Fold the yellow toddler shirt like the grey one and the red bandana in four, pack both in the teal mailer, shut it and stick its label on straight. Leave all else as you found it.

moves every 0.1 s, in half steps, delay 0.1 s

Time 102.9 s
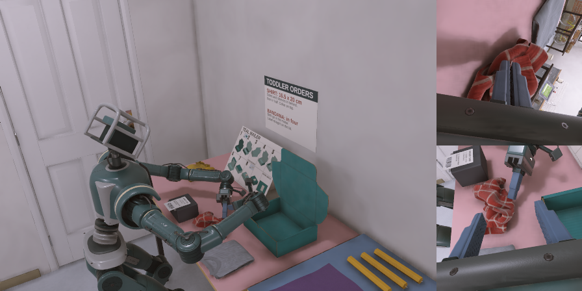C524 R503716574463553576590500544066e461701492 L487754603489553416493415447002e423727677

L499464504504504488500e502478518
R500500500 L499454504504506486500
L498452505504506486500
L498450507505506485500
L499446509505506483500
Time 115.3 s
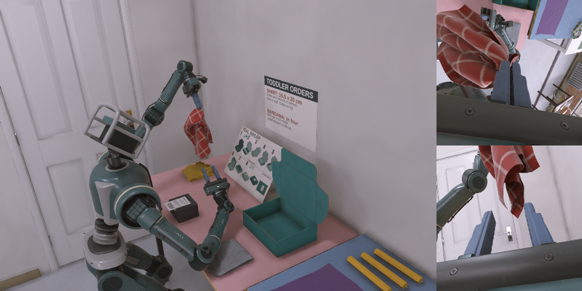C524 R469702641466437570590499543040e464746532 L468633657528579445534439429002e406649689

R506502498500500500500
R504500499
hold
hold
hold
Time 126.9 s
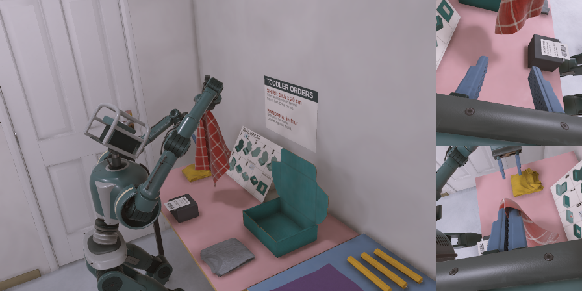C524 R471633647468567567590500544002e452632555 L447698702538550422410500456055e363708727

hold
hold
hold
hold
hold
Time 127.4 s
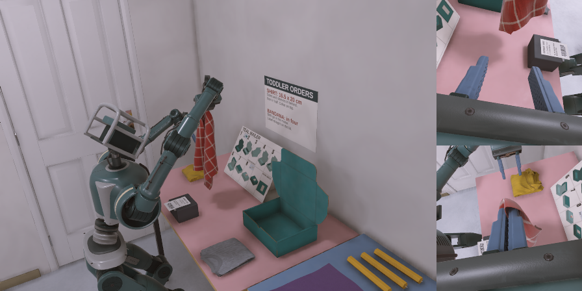C524 R471633647468567567590500544002e452632555 L447698702538550422410500456055e363708727

hold
hold
hold
hold
hold
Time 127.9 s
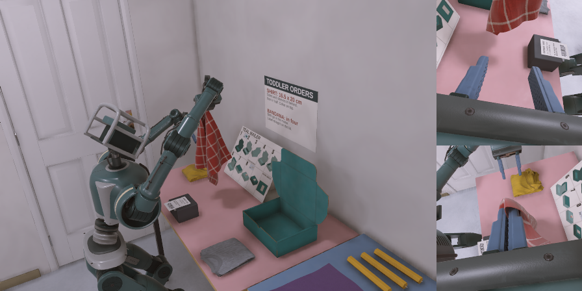C524 R471633647468567567590500544002e452632555 L447698702538550422410500456055e363708727

hold
hold
hold
hold
hold
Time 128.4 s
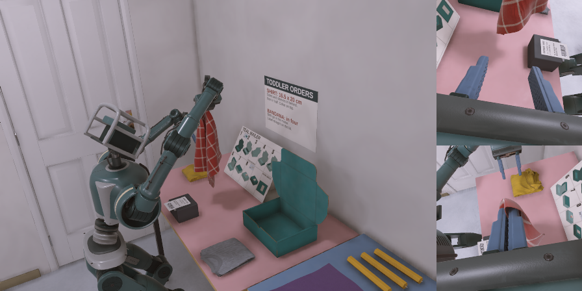C524 R471633647468567567590500544002e452632555 L447698702538550422410500456055e363708727

hold
hold
hold
hold
hold
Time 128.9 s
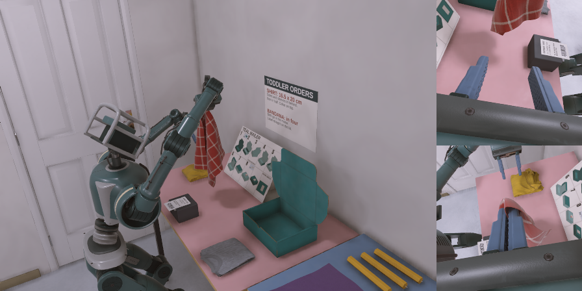C524 R471633647468567567590500544002e452632555 L447698702538550422410500456055e363708727

hold
hold
hold
hold
hold
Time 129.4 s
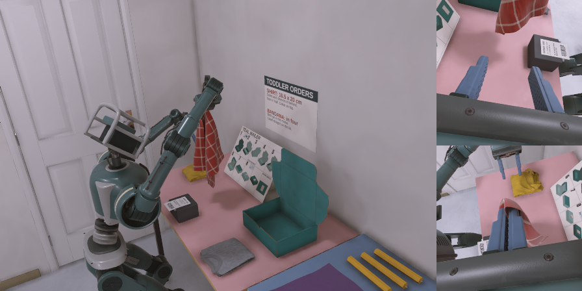C524 R471633647468567567590500544002e452632555 L447698702538550422410500456055e363708727

hold
hold
hold
hold
hold
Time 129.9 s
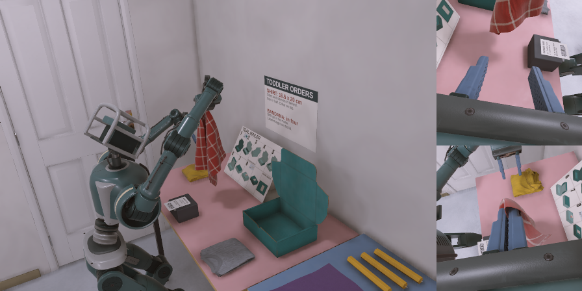C524 R471633647468567567590500544002e452632555 L447698702538550422410500456055e363708727

hold
hold
hold
hold
hold
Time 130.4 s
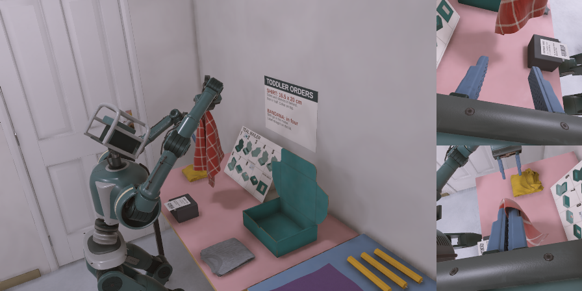C524 R471633647468567567590500544002e452632555 L447698702538550422410500456055e363708727

hold
hold
hold
hold
hold
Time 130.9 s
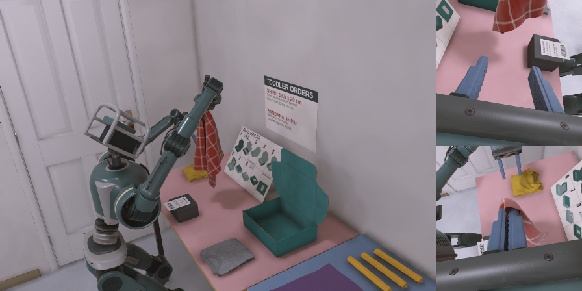C524 R471633647468567567590500544002e452632555 L447698702538550422410500456055e363708727

hold
hold
hold
hold
hold
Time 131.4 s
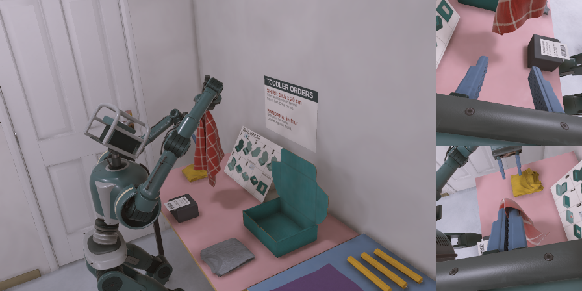C524 R471633647468567567590500544002e452632555 L447698702538550422410500456055e363708727

hold
hold
hold
hold
hold
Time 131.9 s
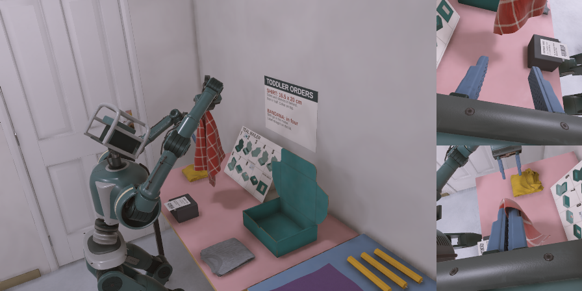C524 R471633647468567567590500544002e452632555 L447698702538550422410500456055e363708727

hold
hold
hold
hold
hold
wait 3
